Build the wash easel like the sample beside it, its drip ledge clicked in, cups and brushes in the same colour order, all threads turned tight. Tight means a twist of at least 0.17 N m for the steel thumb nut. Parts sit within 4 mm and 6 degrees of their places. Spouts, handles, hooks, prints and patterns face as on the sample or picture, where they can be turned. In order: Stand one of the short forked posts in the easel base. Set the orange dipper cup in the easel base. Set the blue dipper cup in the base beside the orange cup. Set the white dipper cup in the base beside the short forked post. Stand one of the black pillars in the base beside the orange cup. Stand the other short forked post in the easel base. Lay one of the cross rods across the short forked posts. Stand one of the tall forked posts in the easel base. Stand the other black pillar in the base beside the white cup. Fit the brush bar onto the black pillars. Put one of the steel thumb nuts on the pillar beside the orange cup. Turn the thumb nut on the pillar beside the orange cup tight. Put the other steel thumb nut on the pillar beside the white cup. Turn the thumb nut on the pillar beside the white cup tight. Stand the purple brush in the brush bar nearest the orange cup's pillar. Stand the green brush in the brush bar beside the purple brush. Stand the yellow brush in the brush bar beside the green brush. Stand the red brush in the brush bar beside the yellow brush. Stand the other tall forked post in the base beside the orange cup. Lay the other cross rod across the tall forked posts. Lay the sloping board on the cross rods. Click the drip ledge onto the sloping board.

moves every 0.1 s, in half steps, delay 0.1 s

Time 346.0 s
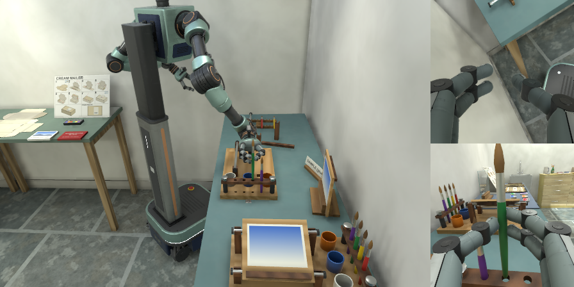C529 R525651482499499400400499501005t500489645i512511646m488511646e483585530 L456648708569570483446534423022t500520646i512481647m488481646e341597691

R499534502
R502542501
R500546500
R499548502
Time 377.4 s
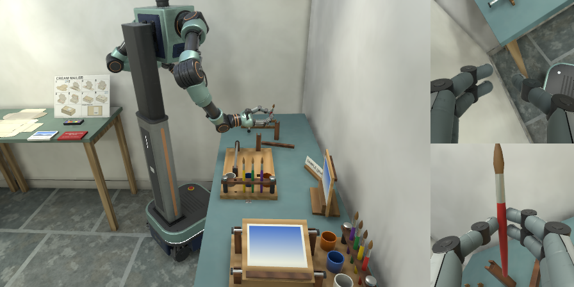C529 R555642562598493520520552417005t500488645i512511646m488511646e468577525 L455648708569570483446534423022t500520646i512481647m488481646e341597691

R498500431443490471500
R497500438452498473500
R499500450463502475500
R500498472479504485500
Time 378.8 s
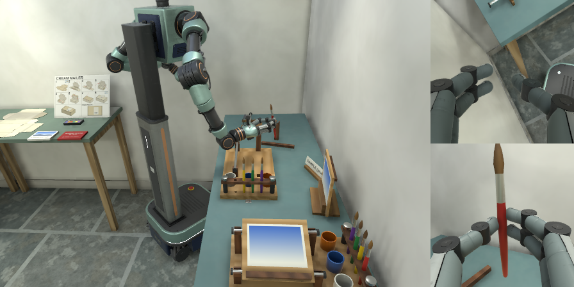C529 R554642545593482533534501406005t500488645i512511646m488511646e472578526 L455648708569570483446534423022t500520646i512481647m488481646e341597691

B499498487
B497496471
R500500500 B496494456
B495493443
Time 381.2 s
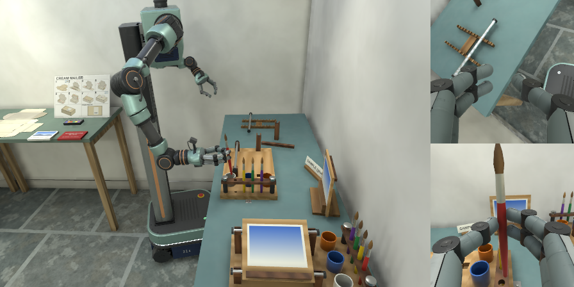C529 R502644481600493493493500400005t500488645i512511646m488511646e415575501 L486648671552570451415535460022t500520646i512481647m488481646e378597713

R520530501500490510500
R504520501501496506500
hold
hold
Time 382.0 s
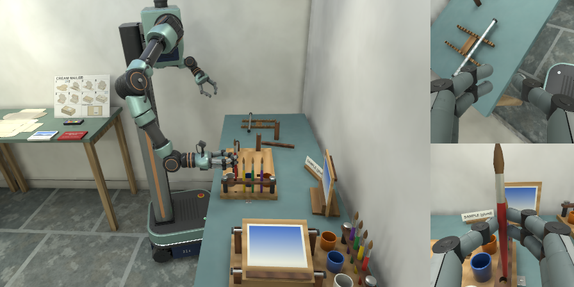C529 R506650482600501499499500400005t500488645i512511646m488511646e419577500 L486648671552570451415534460022t500520646i512481647m488481646e378597713

R497502506
R500504502
R500510500
R502522500
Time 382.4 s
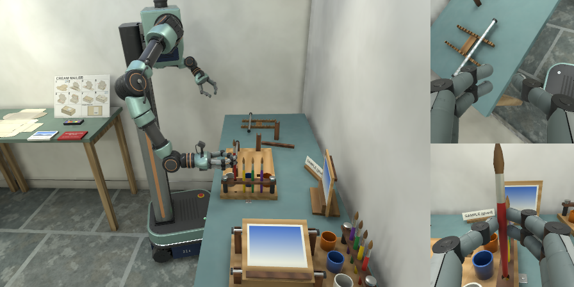C529 R505650483600501499499500400005t500488645i512511646m488511646e418578501 L486648671552570451415534460022t500520646i512481647m488481646e378597713

R500534502
R500542502
R500546502498500500500
R502548500
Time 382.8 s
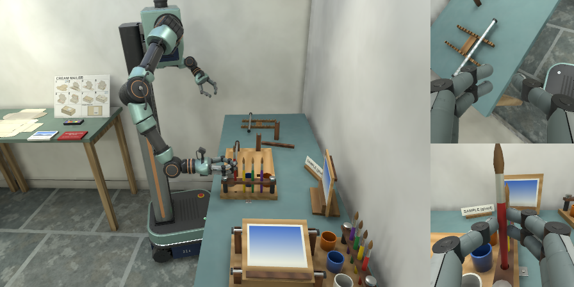C529 R505658483600501499499500400005t500488645i512511646m488511646e418586506 L486648671552570451415534460022t500520646i512481647m488481646e378597713

R502548502500500500500
R500544502
R500538502
R500524500
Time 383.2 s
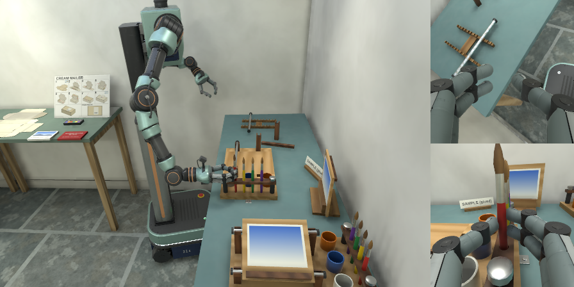C529 R506668483600500499499500400005t500488645i512511646m488511646e422597513 L486648671552570451415534460022t500520646i512481647m488481646e378597713

hold
hold
hold
hold
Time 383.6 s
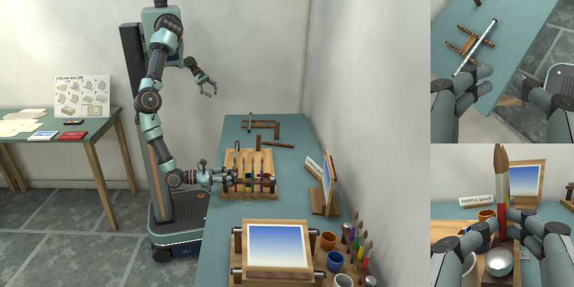C529 R506670483600500499499500400005t500488645i512511646m488511646e425600515 L486648671552570451415534460022t500520646i512481647m488481646e378597713

Rt500515493i500488495m500487494
Rt500505498i500496498m500496498
Rt500499500i500501500m500501500
Rt500498500i500502500m500502500
Rt500497500i500503500m500503500
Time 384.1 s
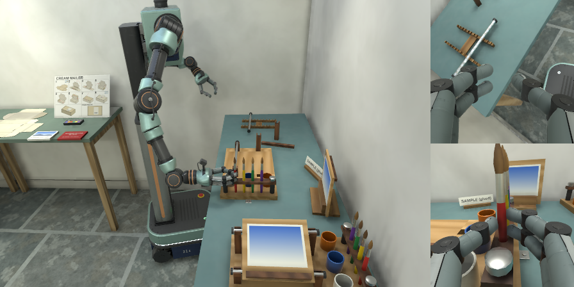C529 R506670483600500499499500400007t500488645i512512646m488512646e425600515 L486648671552570451415534460022t500520646i512481647m488481646e378597713

Rt500496500i500504500m500504500
Rt500496500i500504500m500504500
hold
Ri500502500m500502500
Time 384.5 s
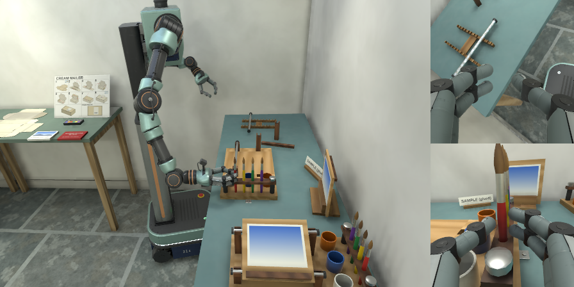C529 R506670483600500499499500400016t500483645i512516646m488516647e425600515 L486648671552570451415534460022t500520646i512481647m488481646e378597713

Rt500499500
R498498502
R487498502
R477498502
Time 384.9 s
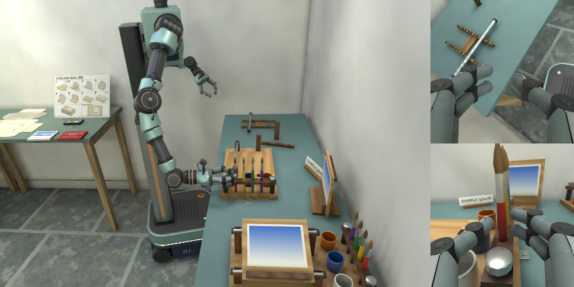C529 R505670483600500499499500400019t500481645i512518646m488518647e425600515 L486648671552570451415534460022t500520646i512481647m488481646e378597713

R471498501
R473498501
R484498501
hold
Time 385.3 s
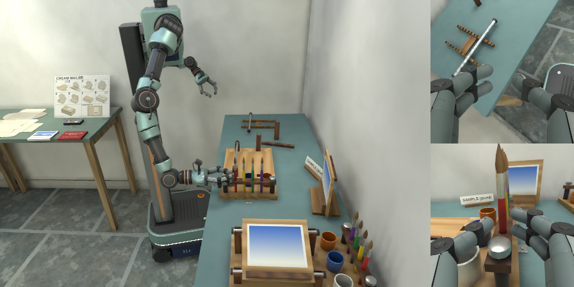C529 R501670483600500499499500400020t500481645i512518646m488518647e423599515 L486648671552570451415534460022t500520646i512481647m488481646e378597713

hold
hold
R498478502503504494500t500493500i500507500m500507500
R494456501508510491500
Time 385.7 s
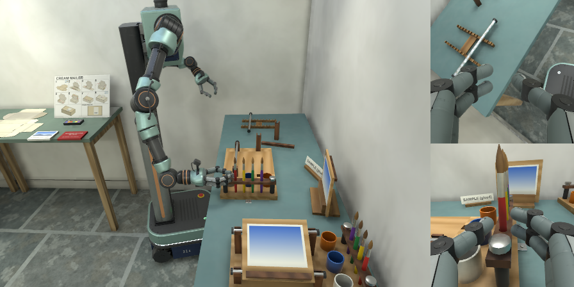C529 R500669483600500499499500400020t500481645i512518646m488518647e422599515 L486648671552570451415534460022t500520646i512481647m488481646e378597713

R484448497517520487500m500505500
R478452496521530481500i500502500
R478460496522534477500
R485464495522534475500
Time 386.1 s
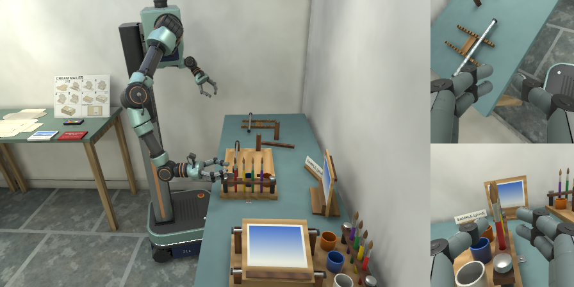C529 R496660482598491482484512402033t500474645i512524646m488524647e415593513 L486648671552570451415535460022t500520646i512481647m488481646e378597713

R492468497521534475500
R498470498519534475500
R500476500517532474500
R502476500517532474500
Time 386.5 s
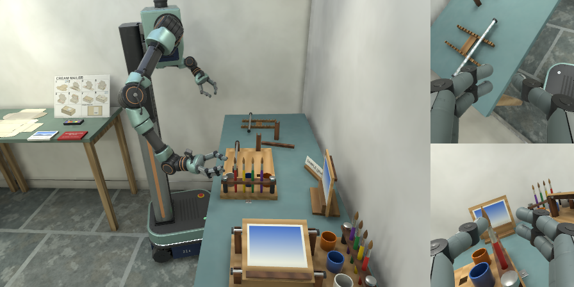C529 R495653480588479458465531411033t500474645i512524646m488524647e411594517 L486648671552570451415534460022t500520646i512481647m488481646e378597713

R504482503516532476500
R506484503516534476500
R505488505518534477500
R505492507518534477500
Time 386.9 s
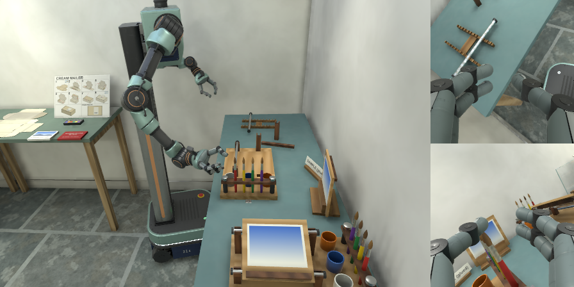C529 R495649480571471436452547426033t500474645i512524646m488524647e411598522 L486648671552570451415534460022t500520646i512481647m488481646e378597713

R507496509520532479500
R508498512522532477500
R510502514524532478500
R509506516524532476500
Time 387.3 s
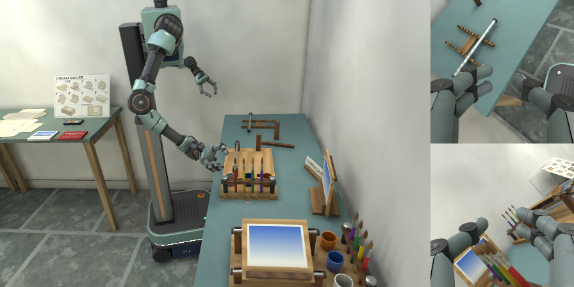C529 R495649481553472420447563443033t500474645i512524646m488524647e414604528 L486648671552570451415534460022t500520646i512481647m488481646e378597713

R513508520526530476500
R516510525528530476500
R519512530530528477500
R521516532532528477500
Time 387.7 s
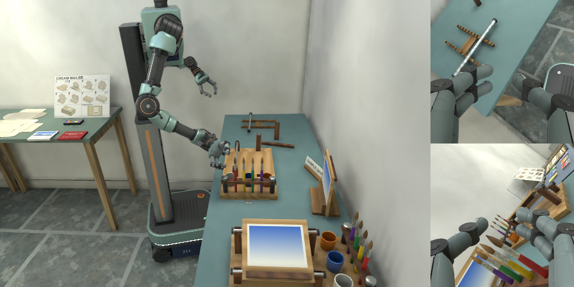C529 R497651485526484405450582472033t500474645i512524646m488524647e419611535 L486648671552570451415534460022t500520646i512481647m488481646e378597713

R524516537532526477500
R529516542534524477500
R533516546534524477500
R534514549532522479500
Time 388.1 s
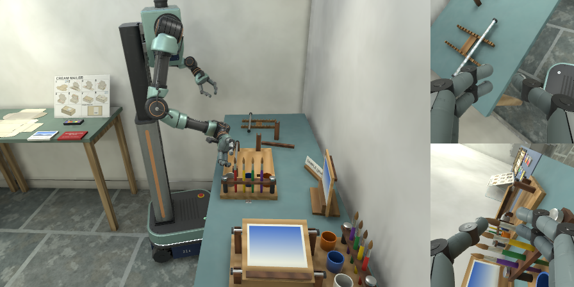C529 R502655493507505400462592502033t500474645i512524646m488524647e427616542 L486648671552570451415534460022t500520646i512481647m488481646e378597713

R523510532522514488500
hold
R498500500
hold
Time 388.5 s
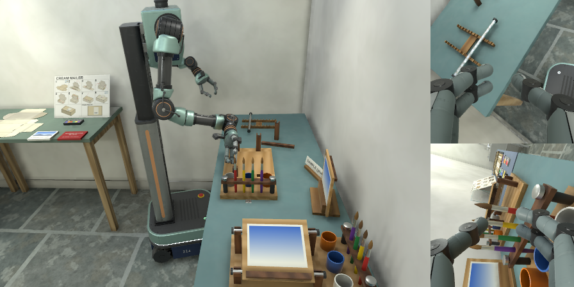C529 R506657499500517401470594517033t500474645i512524646m488524647e433619546 L486648671552570450415534460022t500520646i512481647m488481646e378597713

hold
hold
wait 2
R498500498
R498500498500500498500
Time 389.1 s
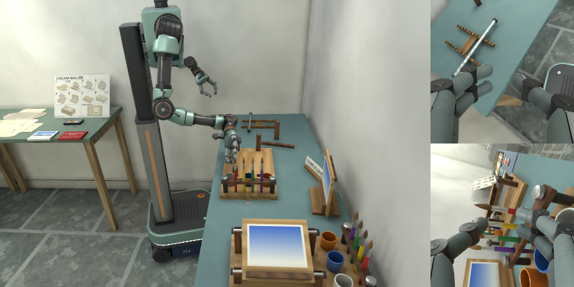C529 R506657499500517401470594516033t500474645i512524646m488524647e433619546 L486648671552570450415534460022t500520646i512481647m488481646e378597713

hold
hold
R518504525514508492500
R536508551529516483500
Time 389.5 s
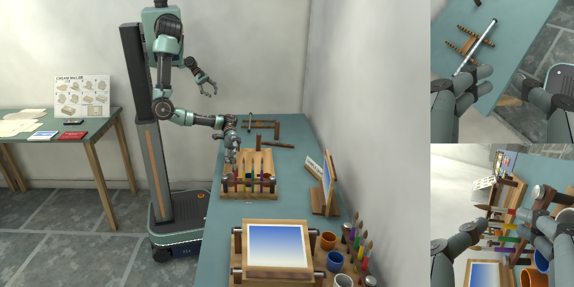C529 R506658498500517401470594516033t500474645i512524646m488524647e433619546 L486648671552570451415534460022t500520646i512481647m488481646e378597713

R551506568538520478500
R553504570538518480500
R554502574538516480500
R556498577538514480500
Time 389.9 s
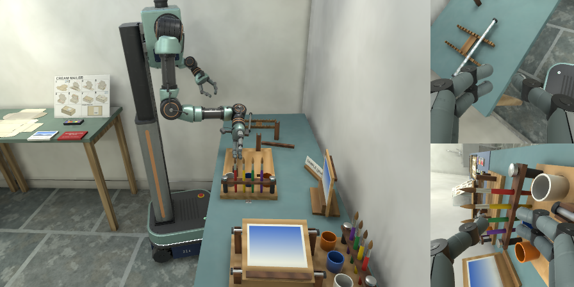C529 R515660511492540409486590541033t500474645i512524646m488524647e442621552 L486648671552570451415534460022t500520646i512481647m488481646e378597713

R557494581538512480500
R561492584540510480500
R562486586540510482500
R562482586539508484500
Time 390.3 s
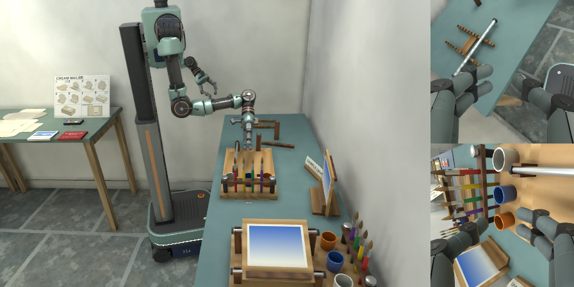C529 R527660528492564424502577564033t500474645i512524646m488524647e453622560 L486648671552570451415534460022t500520646i512481647m488481646e378597713

R564480588539508484500
R564478590537506484500
R562476590537506486500
R561472592537506486500
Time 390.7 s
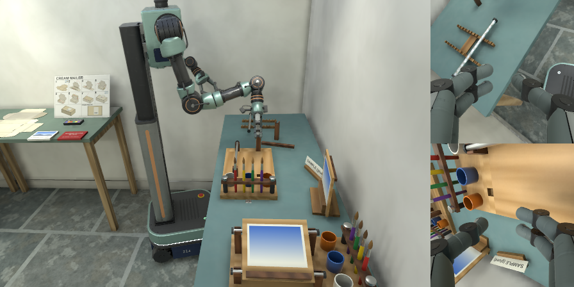C529 R538657544495581441513559580033t500474645i512524646m488524647e465621567 L486648671552570451415534460022t500520646i512481647m488481646e378597713

R562472590535504488500
R562474590534506490500
R561480594534508492500
R559488593534510494500
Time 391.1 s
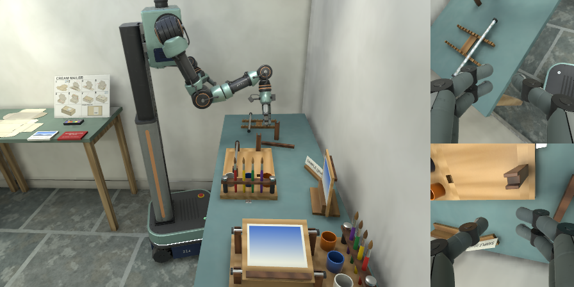C529 R553651566502594466521533592033t500474645i512524646m488524647e476617574 L486648671552570451415534460022t500520646i512481647m488481646e378597713

R559500595531514495500
R557510595531520497500
R552518598530524501500
R543522591526522502500
